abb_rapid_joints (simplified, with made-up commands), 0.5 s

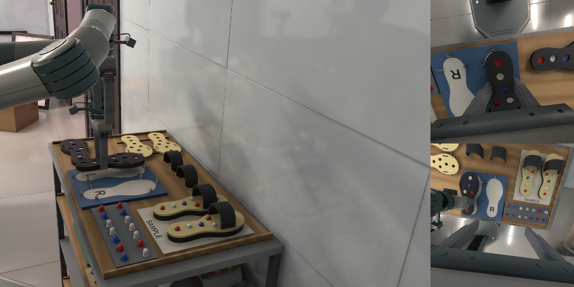R joints 123 53 -95 123 -62 98 -110, 452 -263 317, 0 0 -100, 0 -100 0, 128. L joints 94 10 -101 108 -90 79 98, 491 -54 64, 0 0 -100, 0 100 0, 63. Torso joints 652. Base. Camera 173 -1457 726, 44 81 -38, 89 -45 7
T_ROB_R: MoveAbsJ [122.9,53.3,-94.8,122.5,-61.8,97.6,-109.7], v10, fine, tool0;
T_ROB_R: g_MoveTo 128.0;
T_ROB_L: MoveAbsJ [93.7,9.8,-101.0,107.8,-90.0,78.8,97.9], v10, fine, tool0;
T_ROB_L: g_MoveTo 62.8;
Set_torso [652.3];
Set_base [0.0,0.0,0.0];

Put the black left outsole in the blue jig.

T_ROB_L: MoveAbsJ [92.9,8.6,-101.4,106.9,-90.7,78.5,100.1], v30, fine, tool0;
T_ROB_L: g_MoveTo 52.9;
Set_base [-0.1,0.0,0.0];
